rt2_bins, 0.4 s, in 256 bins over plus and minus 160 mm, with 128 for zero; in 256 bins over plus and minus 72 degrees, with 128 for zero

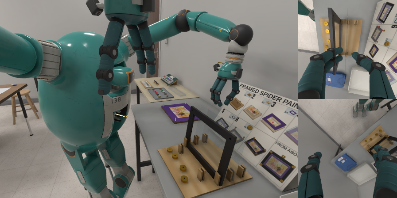R 370 -287 1195, 0 0 -100, 0 100 0, 126, tips 0 -75 146, 12 74 147, -12 74 147. L 539 96 1025, -8 -7 -99, 73 68 -11, 22, tips 0 20 145, 12 -19 147, -12 -19 146. Base. Camera 529 -545 1264, -39 84 -37, 91 42 -1

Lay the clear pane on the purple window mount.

0 128 128 128 128 128 128 0 128 128 128 128 128 128 128 128 128 130 118 105 128 128 128 210 128 128 128 128 128 128 128 128 128 128 128 128
